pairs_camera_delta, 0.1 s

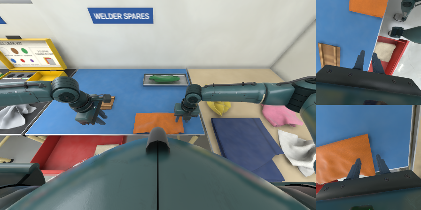R 131 84 579, -5 61 79, 100 6 2, 44. L -252 68 485, 9 54 83, 0 84 -55, 22. Base. Head 0 52. Camera 1337, 0 -62 -78

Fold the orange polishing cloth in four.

R: position x=-1 y=+6 z=+7 rotation rx=-0.1 ry=+0.0 rz=+0.0 | L: position x=+0 y=+0 z=+0 | base forward=+0 left=+0 turn_left=+0.0
